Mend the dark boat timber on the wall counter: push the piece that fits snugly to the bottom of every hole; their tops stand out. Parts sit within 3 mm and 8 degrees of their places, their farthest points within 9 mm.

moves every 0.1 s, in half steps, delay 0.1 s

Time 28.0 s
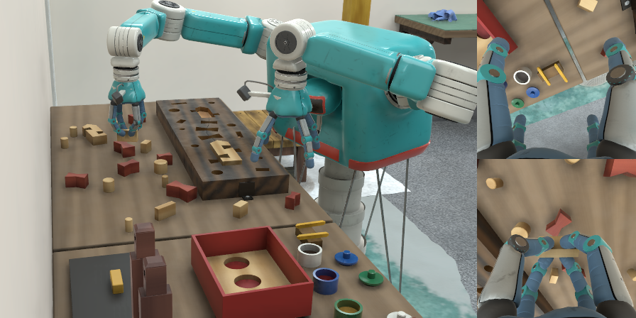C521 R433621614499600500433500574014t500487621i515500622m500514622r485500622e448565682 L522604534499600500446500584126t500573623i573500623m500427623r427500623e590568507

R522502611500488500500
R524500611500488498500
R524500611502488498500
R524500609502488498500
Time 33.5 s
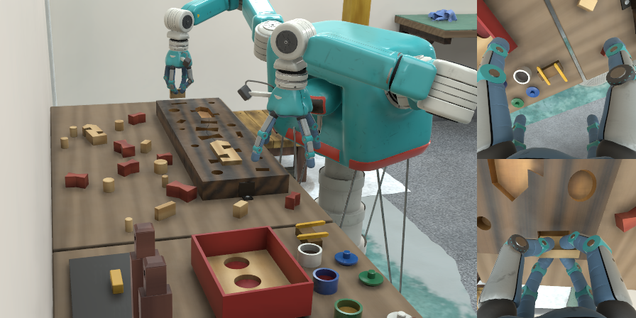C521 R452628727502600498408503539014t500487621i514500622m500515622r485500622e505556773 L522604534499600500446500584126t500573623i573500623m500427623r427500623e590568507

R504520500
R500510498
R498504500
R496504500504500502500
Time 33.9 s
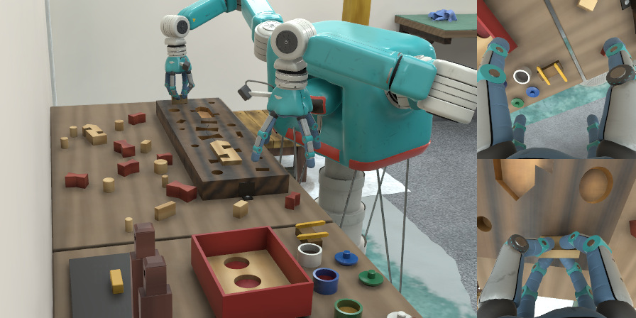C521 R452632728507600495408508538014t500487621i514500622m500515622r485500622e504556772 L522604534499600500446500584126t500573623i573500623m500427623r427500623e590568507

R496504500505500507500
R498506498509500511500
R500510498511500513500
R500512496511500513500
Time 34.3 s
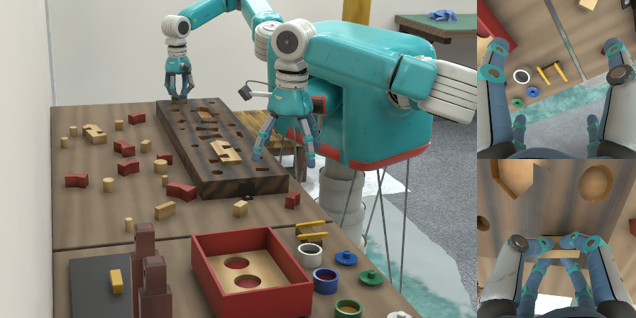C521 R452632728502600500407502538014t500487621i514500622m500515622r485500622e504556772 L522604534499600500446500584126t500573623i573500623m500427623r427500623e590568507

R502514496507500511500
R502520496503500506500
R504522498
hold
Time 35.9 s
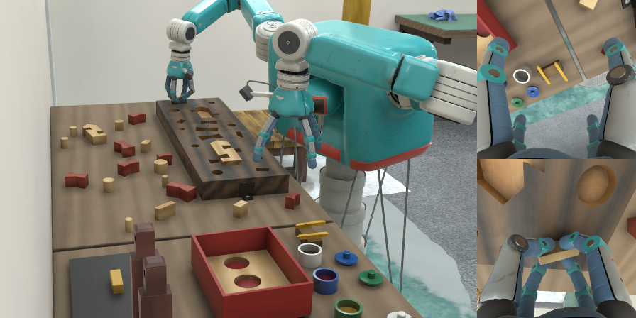C521 R452634727495600505408494538014t500488620i514500622m500515623r485500622e503555772 L523604534499600500446499584126t500573623i573500623m500427623r427500623e590568507

hold
hold
hold
hold
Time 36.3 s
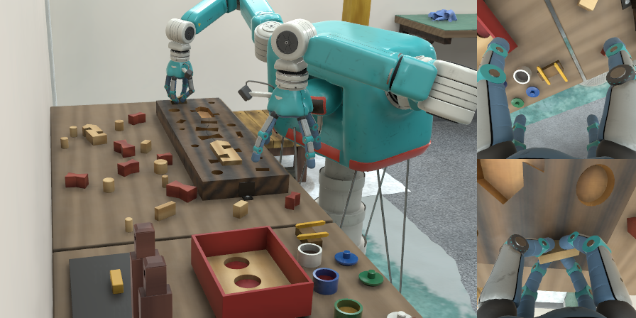C521 R452634727496600505408494538014t500488620i514500622m500515623r485500622e503555772 L522604534499600500446500584126t500573623i573500623m500427623r427500623e590568507

R502498502497500510500
R504492502496502518500
R504480502494502526500
R506472503493502529500
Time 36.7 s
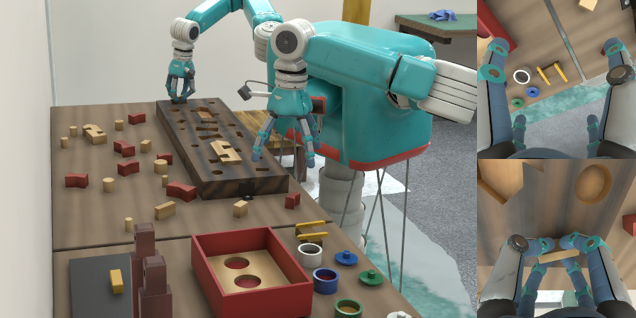C521 R452632727486599501409486539014t500488620i514500622m500515623r485500622e509554773 L522604534499600500446500584126t500573623i573500623m500427623r427500623e590568507

R504474500496502526500
R504482498496502518500
R502488498499502512500e527516509
R502486504499502510500e530556521
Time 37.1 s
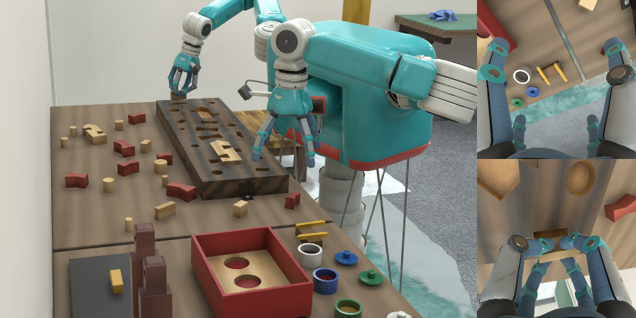C521 R452628728472596499412474541014t500488620i514500622m500515623r485500622e519555774 L522604534499600500446500584126t500573623i573500623m500427623r427500623e590568507

R502488502497502510500e528596527
R501494494497500508500e516598522
Re505562511
hold
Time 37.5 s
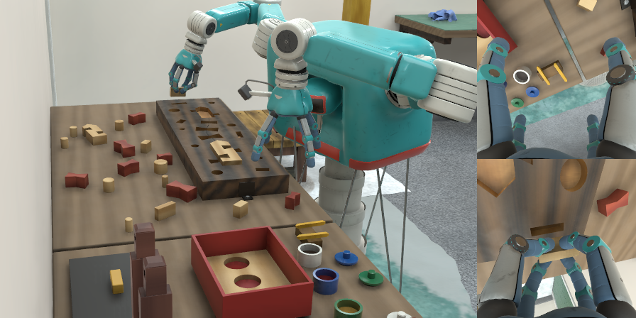C521 R452626728467594498414470541014t500488620i514500622m500515623r485500622e522572778 L522604534499600500446500584126t500573623i573500623m500427623r427500623e590568507

hold
hold
hold
R504498496492526495500
R504498496483556488500e486482497
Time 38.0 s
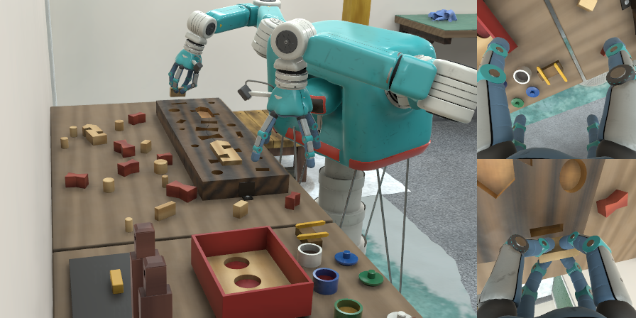C521 R452626728467594498415471543014t500488620i514500622m500515623r485500622e521572778 L522604534499600500446500584126t500573623i573500623m500427623r427500623e590568507

R502496496478580482500
R502496496478598480500e470488497
R502496496480606480500
R502496496484608480500e465490493
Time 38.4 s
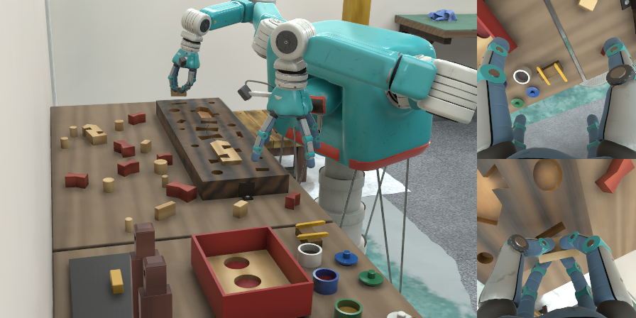C521 R452626728479598500455491589014t500488620i514500622m500515623r485500622e515568777 L522604534499600500446500584126t500573623i573500623m500427623r427500623e590568507

R500496496488610479500
R498498498492610479500e465490493
R498500498496610482500
R500500498502610482500
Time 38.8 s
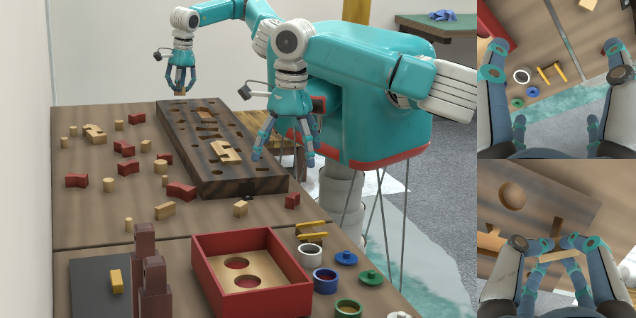C521 R452626728496600501533500594014t500488620i514500622m500515623r485500622e506565775 L522604534499600500446500584126t500573623i573500623m500427623r427500623e590568507

R500498496506610482500e467488489
R499498494510610483500
R498500496514606483500
R500500496518602484500
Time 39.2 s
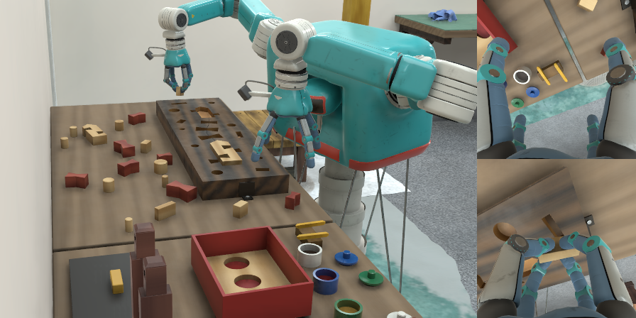C521 R452625727512599503590488541014t500488620i514500622m500515623r485500622e499562773 L522604534499600500446500584126t500573623i573500623m500427623r427500623e590568507

R499500494519594486500e471496489
R499500494519584488500
R498498496517566492500
R500500498515546493500
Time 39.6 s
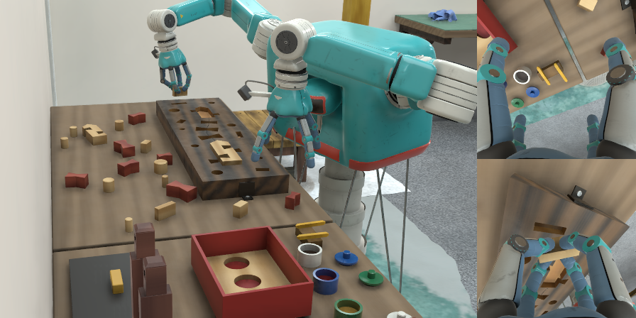C521 R452626727525597504594477475014t500488620i514500622m500515623r485500622e493561770 L522604534499600500446500584126t500573623i573500623m500427623r427500623e590568507

R502500498508526497500
hold
hold
hold
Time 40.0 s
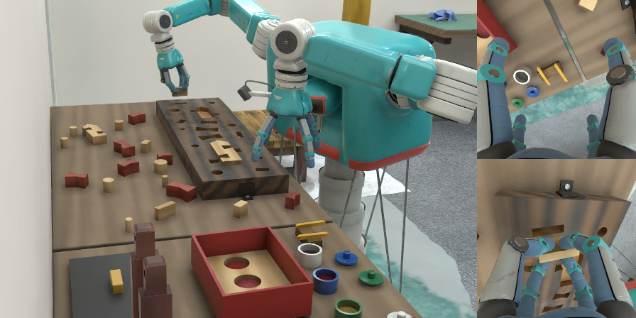C521 R452626727528596505588477459014t500488620i514500622m500515623r485500622e492561769 L522604534499600500446500584126t500573623i573500623m500427623r427500623e590568507

hold
R500518496509500513500
R500536496518500524500
R502534496514500517500
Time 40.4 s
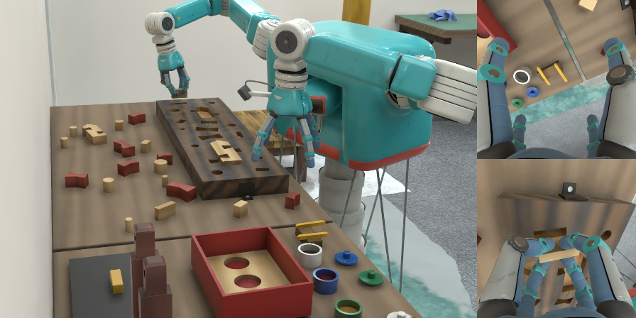C521 R451631727518598512590489458014t500488620i514500622m500515623r485500622e492560769 L522604534499600500446500584126t500573623i573500623m500427623r427500623e590568507

R502522496
R504510496
R508504497r540500462
R510502497496500498500
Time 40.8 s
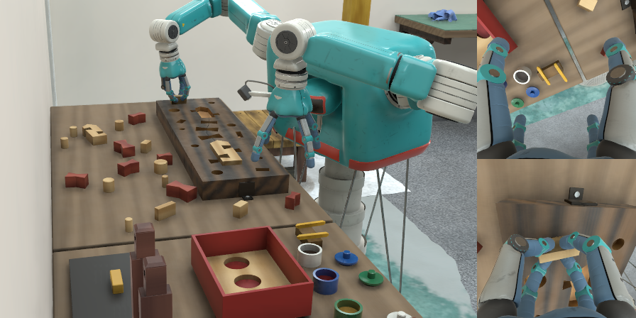C521 R451632727516598513590491458014t500488620i514500622m500515623r485500622e491560769 L522604534499600500446500584126t500573623i573500623m500427623r427500623e590568507

R508504497495500493500
R506504497491500489500
R504506496489500487500
R504508498489500489500
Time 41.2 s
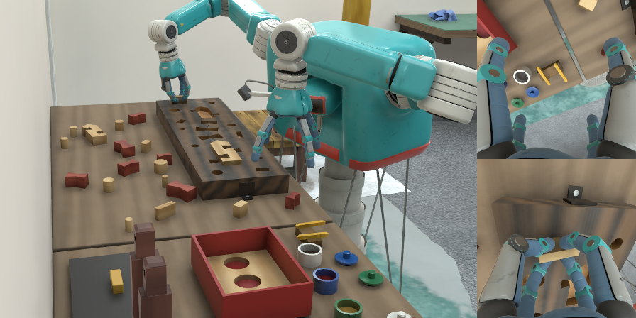C521 R451633727522597508589483459014t500488620i514500622m500515623r485500622e491560769 L522604534499600500446500584126t500573623i573500623m500427623r427500623e590568507

R502508498491500491500
R502510498493500493500
R500512498
hold
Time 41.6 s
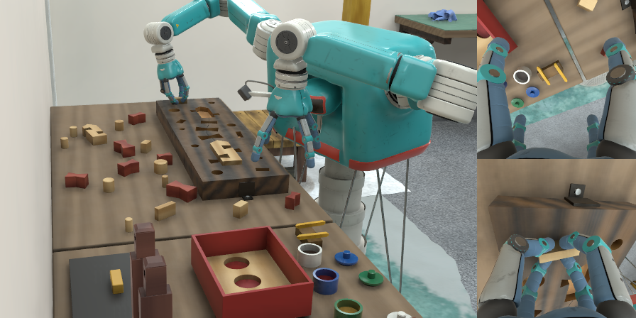C521 R451635727526596504589477460014t500488620i514500622m500515623r485500622e490560769 L522604534499600500446500584126t500573623i573500623m500427623r427500623e590568507

hold
hold
R502502496t500515491i477500485m500475484r525500484
R502500496t500499500i499500500m500499500r501500500
Rt500499500i501500500m500501500r499500500
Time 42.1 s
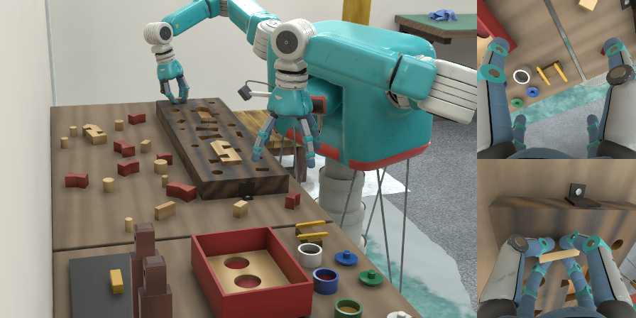C521 R451635727526596504589477460016t500487621i514500622m500516623r485500622e490560769 L522604534499600500446500584126t500573623i573500623m500427623r427500623e590568507

R504500496t500498500i503500500m500503500r497500500
Rt500497500i504500500m500503500r496500500
R502498496t500497500i504500500m500503500r496500500
R502488496t500497500m500503500
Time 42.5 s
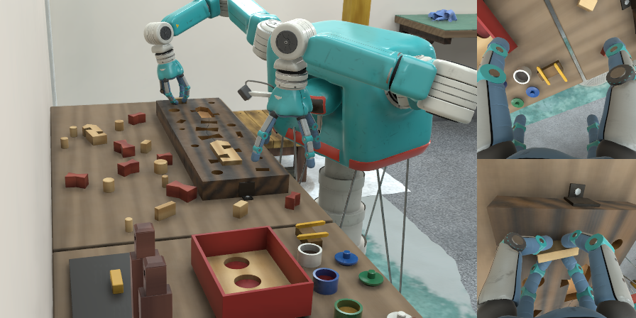C521 R451634727526596504589477460022t500483621i518500622m500519623r481500622e491560769 L522604534499600500446500584126t500573623i573500623m500427623r427500623e590568507

R502478498t500498500r497500501
R502476498m500501500r499500500
R502478498t500499501i502500500m500502500r498500500
R502486498t500497502i503500501m500502500
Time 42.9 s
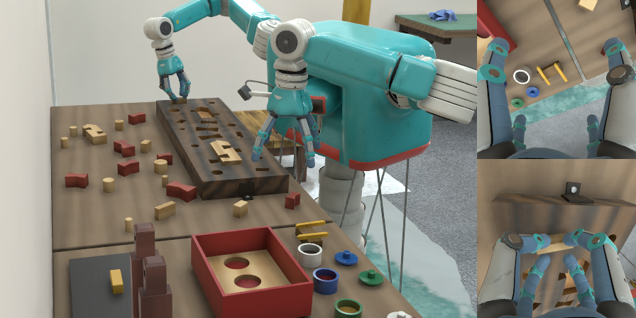C521 R451630727526596504589477460027t500481621i520500622m500521623r479500622e492560769 L522604534499600500446500584126t500573623i573500623m500427623r427500623e590568507

Rt500496502r498500501
hold
Ri501500500m500501500
R502500498500500502500t500503500i496500500m500496500r504500500
R504500498499500514500t500504500i495500500m500495500r505500500e521512512
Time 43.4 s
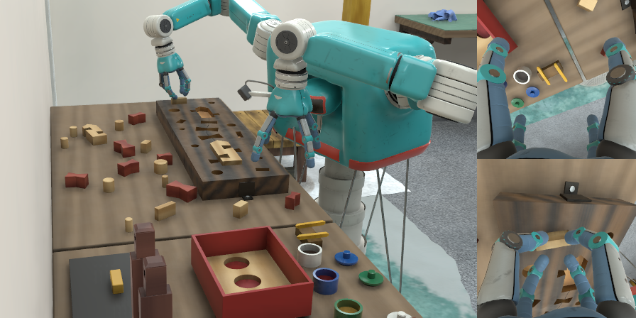C521 R451629727526596504589477460032t500478623i522500623m500523623r477500623e492560769 L522604534499600500446500584126t500573623i573500623m500427623r427500623e590568507

R506500499495498528500t500504500m500495500r505500500
R506498499495498536500t500504500i495500500m500495500r505500500
R506498499495498534500t500504500i495500500m500495500r505500500
R506500497496500522500t500504500i495500500m500494500r505500500
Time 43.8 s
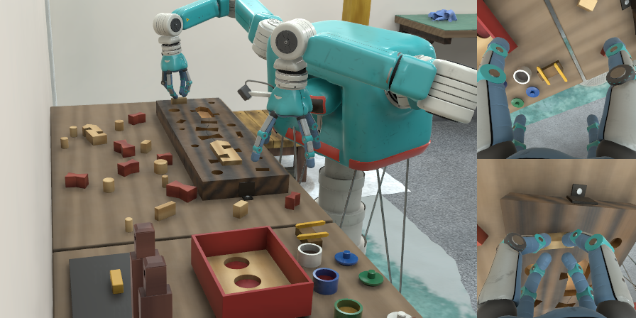C521 R451629727506600501592494461021t500483623i517500623m500517623r483500623e503563774 L522604534499600500446500584126t500573623i573500623m500427623r427500623e590568507

R504500498t500504501i495500500m500494500r506500500
R504498498t500504501i495500500m500494500r506500500
Rt500505500i495500500m500494500r506500500
R504506498t500506500i494500500m500494500r506500500
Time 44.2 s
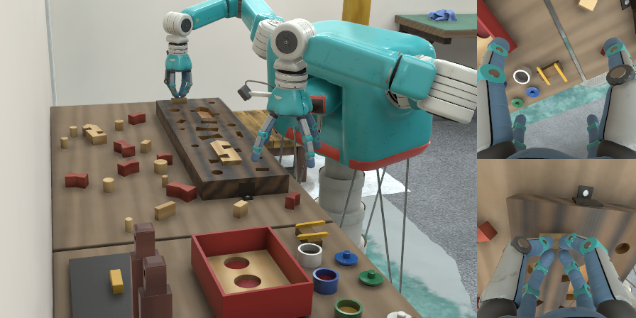C521 R452629727500600500592500461009t500488624i511500623m500511624r489500624e505563775 L522604534499600500446500584126t500573623i573500623m500427623r427500623e590568507

R502514498t500506499i494500499m500494499r506500499
R502518498t500506499i494500499m500494499r506500499
R502518498t500507496i490500494m500489494r511500494
R502520498t500520486i472500479m500471478r528500478
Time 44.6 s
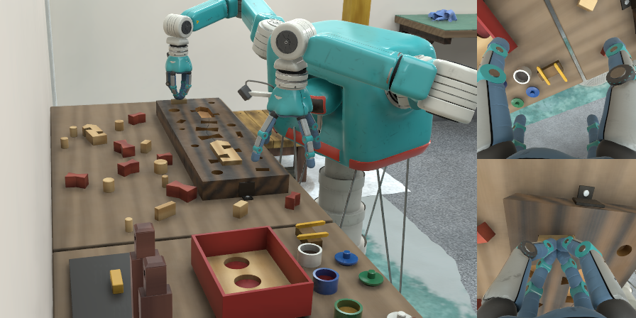C521 R452631727500600499592500461000t500493624i507500624m500507624r493500624e505563775 L522604534499600500446500584126t500573623i573500623m500427623r427500623e590568507

R502526498t500530475i461500460m500460459r540500459
R502524500t500531471i459500454m500459453r541500453
Rt500530472i460500455m500460454r540500454
Ri460500456m500460455r540500455
Rt500529473
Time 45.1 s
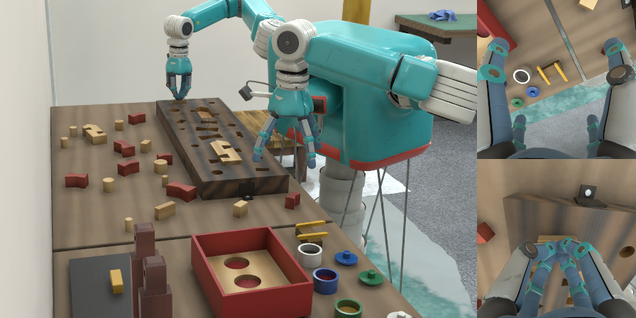C521 R452632727499600499592501461000t500495622i505500622m500505622r495500622e504562774 L522604534499600500446500584126t500573623i573500623m500427623r427500623e590568507

R502518500t500529474i461500457m500460456r540500456
R496496496t500518484i471500473m500471473r529500473
R487472489t500494497i498500493m500497493r503500493
R465464469t500478501i522500501m500523501r478500501
R447474449t500478502i525500501m500525501r475500501
